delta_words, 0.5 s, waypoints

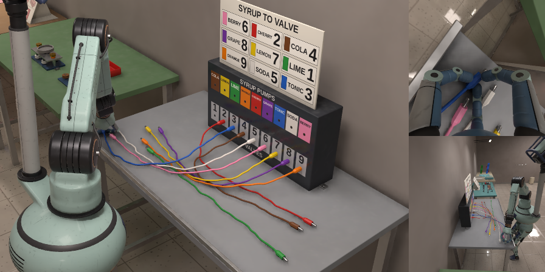R -411 1095 1832, -17 84 52, 69 -28 67, 17, tips 0 -16 131, 15 8 132, -14 8 131. Base. Camera 1101, 0 52 85, 100 0 0

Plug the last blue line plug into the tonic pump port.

R right 1 up 4 near 2 tipaway 0 open 9t500495500i504502500m496502500 B500500500
